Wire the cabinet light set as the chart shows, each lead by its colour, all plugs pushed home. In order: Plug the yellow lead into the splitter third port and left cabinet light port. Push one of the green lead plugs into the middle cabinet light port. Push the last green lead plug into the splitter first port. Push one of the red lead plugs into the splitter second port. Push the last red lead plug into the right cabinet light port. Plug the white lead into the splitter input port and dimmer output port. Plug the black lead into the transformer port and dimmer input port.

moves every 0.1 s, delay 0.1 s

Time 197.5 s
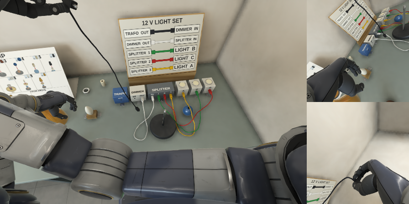C557 R458529322554554565535416541006t515535624i524554625m507557626r490542556l478542551e477575258 L411629319500600499458500409027t514474625i523432625m506432625r490460566l479461559e400619232

hold
hold
hold
hold
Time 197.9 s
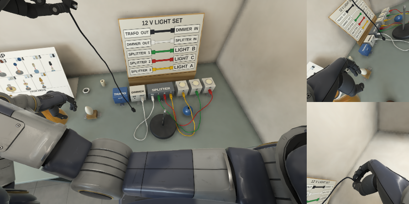C557 R458529322554554565535416541006t515535624i524554625m507557626r490542556l478542551e477575258 L411629319500600499458500409027t514474625i523432625m506432625r490460566l479461559e400619232

hold
hold
hold
hold
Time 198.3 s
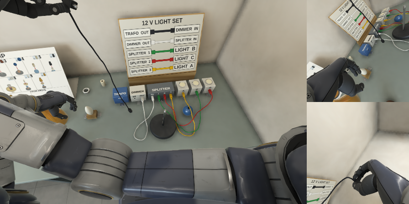C557 R458529322554554565535416541006t515535624i524554625m507557626r490542556l478542551e477575258 L411629319500600499458500409027t514474625i523432625m506432625r490460566l479461559e400619232

hold
hold
hold
hold
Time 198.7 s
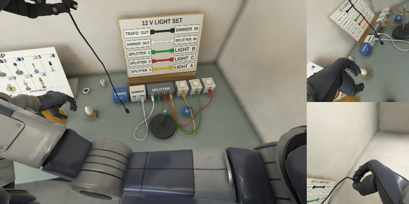C557 R458529322554554565535416541006t515535624i524554625m507557626r490542556l478542551e477575258 L411629319500600499458500409027t514474625i523432625m506432625r490460566l479461559e400619232

hold
hold
hold
hold
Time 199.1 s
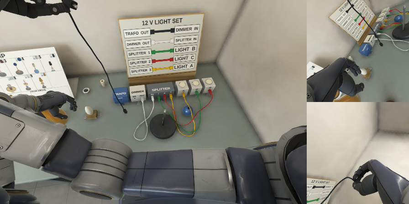C557 R458529322554554565535416541006t515535624i524554625m507557626r490542556l478542551e477575258 L411629319500600499458500409027t514474625i523432625m506432625r490460566l479461559e400619232

hold
hold
hold
hold
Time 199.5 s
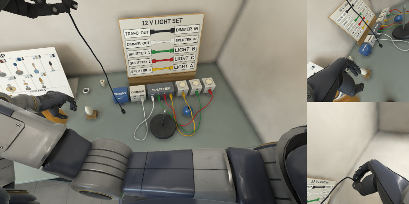C557 R458529322554554565535416541006t515535624i524554625m507557626r490542556l478542551e477575258 L411629319500600499458500409027t514474625i523432625m506432625r490460566l479461559e400619232

hold
hold
hold
hold
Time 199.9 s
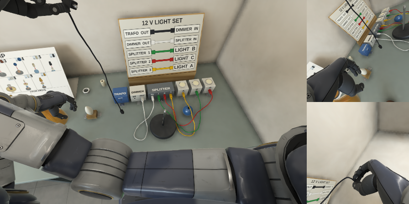C557 R458529322554554565535416541006t515535624i524554625m507557626r490542556l478542551e477575258 L411629319500600499458500409027t514474625i523432625m506432625r490460566l479461559e400619232

hold
hold
hold
hold
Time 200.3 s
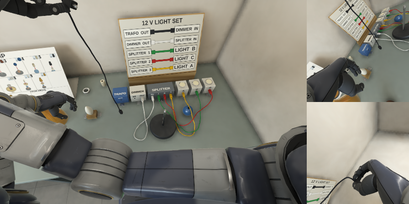C557 R458529322554554565535416541006t515535624i524554625m507557626r490542556l478542551e477575258 L411629319500600499458500409027t514474625i523432625m506432625r490460566l479461559e400619232

hold
hold
hold
hold
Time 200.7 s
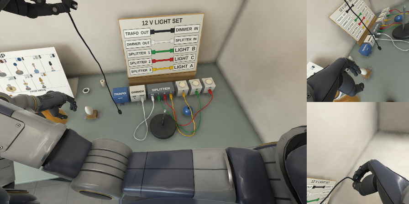C557 R458529322554554565535416541006t515535624i524554625m507557626r490542556l478542551e477575258 L411629319500600499458500409027t514474625i523432625m506432625r490460566l479461559e400619232

hold
hold
hold
hold
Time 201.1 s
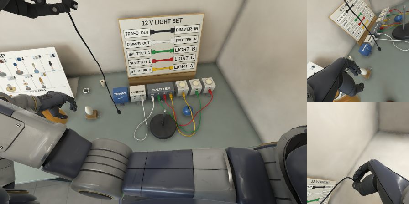C557 R458529322554554565535416541006t515535624i524554625m507557626r490542556l478542551e477575258 L411629319500600499458500409027t514474625i523432625m506432625r490460566l479461559e400619232

hold
hold
hold
hold
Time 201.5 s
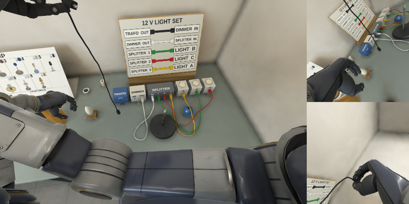C557 R458529322554554565535416541006t515535624i524554625m507557626r490542556l478542551e477575258 L411629319500600499458500409027t514474625i523432625m506432625r490460566l479461559e400619232

hold
hold
hold
hold
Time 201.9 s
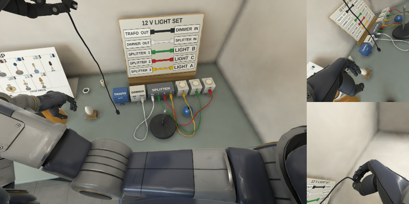C557 R458529322554554565535416541006t515535624i524554625m507557626r490542556l478542551e477575258 L411629319500600499458500409027t514474625i523432625m506432625r490460566l479461559e400619232

hold
hold
hold
hold
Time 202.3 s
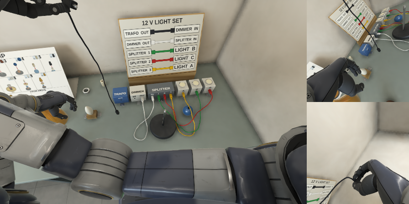C557 R458529322554554565535416541006t515535624i524554625m507557626r490542556l478542551e477575258 L411629319500600499458500409027t514474625i523432625m506432625r490460566l479461559e400619232

hold
hold
hold
hold
